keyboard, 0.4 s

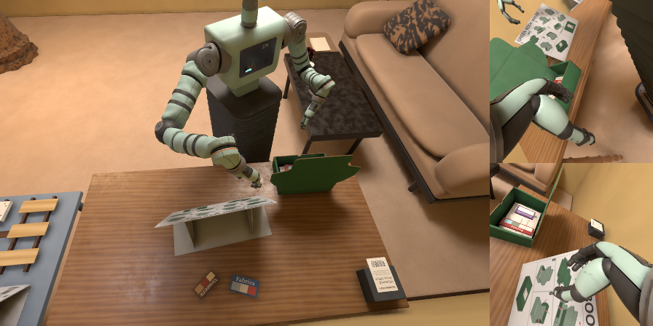R 18 698 379, -14 97 18, 92 20 -34, 41, tips 13 13 104, 18 66 105, 3 67 105. L 332 867 814, 0 100 0, 52 0 85, 67, tips 13 1 105, 18 -79 106, 4 -79 105. Base. Camera 1769, 1 84 54, 100 -2 0

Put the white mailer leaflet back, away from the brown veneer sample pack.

R> a33 f1 s56 i3 e15 j5 z3
